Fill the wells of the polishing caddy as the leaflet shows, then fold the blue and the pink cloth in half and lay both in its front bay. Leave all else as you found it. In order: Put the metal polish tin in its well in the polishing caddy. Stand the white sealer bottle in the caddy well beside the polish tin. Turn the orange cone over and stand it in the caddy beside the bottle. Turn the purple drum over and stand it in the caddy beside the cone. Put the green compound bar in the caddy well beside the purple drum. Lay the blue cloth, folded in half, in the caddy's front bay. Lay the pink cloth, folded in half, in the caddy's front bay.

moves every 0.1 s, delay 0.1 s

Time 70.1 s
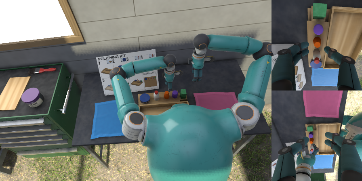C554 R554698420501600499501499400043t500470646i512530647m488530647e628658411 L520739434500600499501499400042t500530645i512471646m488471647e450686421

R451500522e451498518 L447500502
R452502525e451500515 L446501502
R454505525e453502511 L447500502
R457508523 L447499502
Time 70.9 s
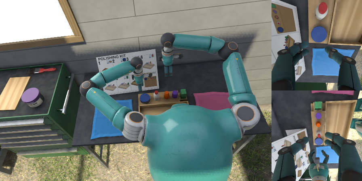C554 R520704435500600499502499400044t500469646i512530647m488530647e592661421 L477739435500600499501499400043t500531645i512470646m488470647e413682397

R497529502 L478518501
R500529501 L490524501
R501529500e503512503 L497524500
R501529499 L500520500
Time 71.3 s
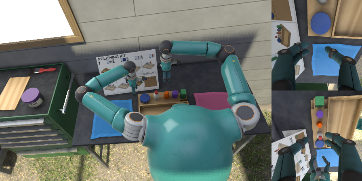C554 R518716436500600500502500400044t500469646i512530647m488530647e591668423 L466746436500600499501499400044t500531645i512470646m488470647e407683391

R501529500 L501512500
R500528499
R500529499 L500500500
R500529499
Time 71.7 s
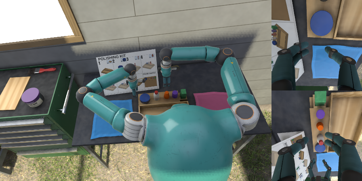C554 R518729436500600500501500400044t500469646i512530647m488530647e592674424 L466752436500600499501499400044t500531645i512470646m488470647e407686391

R500525500
R500520500
R500512500
hold
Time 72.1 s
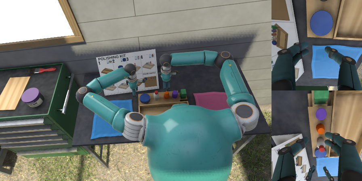C554 R518740436500600499501499400044t500469646i512530647m488530647e592680424 L466752436500600499501499400044t500531645i512470646m488470647e407686391

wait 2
B499501500
B498504500
B496508500
B494513500
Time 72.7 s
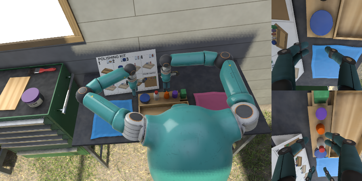C554 R518741436500600500501500400044t500469646i512530647m488530647e592681424 L465752436500600499501499400044t500531645i512470646m488470647e407686390

B492517500
B491521500
B489525500
B487529500
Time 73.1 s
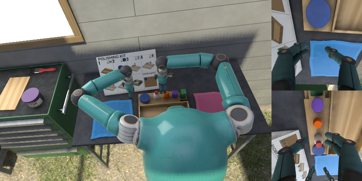C554 R511741433500600500501500400044t500469646i512530647m488530647e585681421 L458752432500600499501499400044t500531645i512470646m488470647e400686387

B486531500
B485533500
B484535500
B483537500
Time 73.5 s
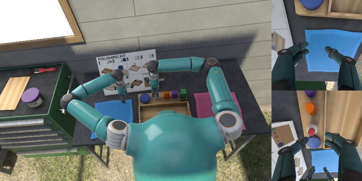C554 R497741427500600500501500400044t500469646i512530647m488530647e572681415 L445752426500600499501499400044t500531645i512470646m488470647e387686381

B483538500
B483538500
B483538500
B483537500
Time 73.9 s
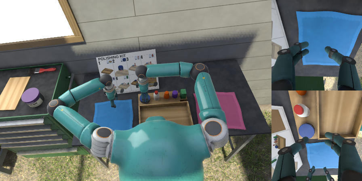C554 R481741419500600500501500400044t500469646i512530647m488530647e555681407 L429752419500600499501499400044t500531645i512470646m488470647e370686374

B484536500
B485534500
B486532499
B487529499
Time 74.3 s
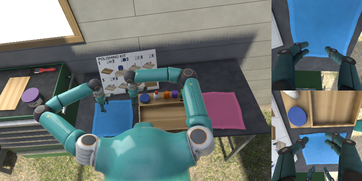C554 R467741413500600500501500400044t500469646i512530647m488530647e540681400 L415752412500600500501500400044t500531645i512470646m488470647e355686367

B488526500
B489522501
B491519500
B494515500
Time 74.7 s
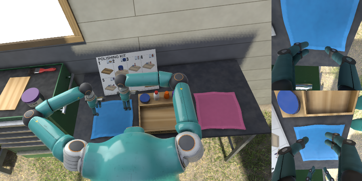C554 R454741407500600500501500400044t500469646i512530647m488530647e528681395 L402752406500600499501499400044t500531645i512470646m488470647e343686361

B496510500
B497506500
hold
hold
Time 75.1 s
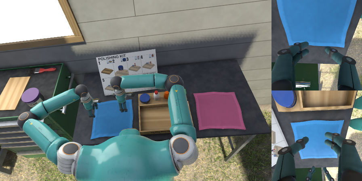C554 R449741405500600500501500400044t500469646i512530647m488530647e524681393 L397752404500600499501499400044t500531645i512470646m488470647e338686359

hold
hold
hold
hold
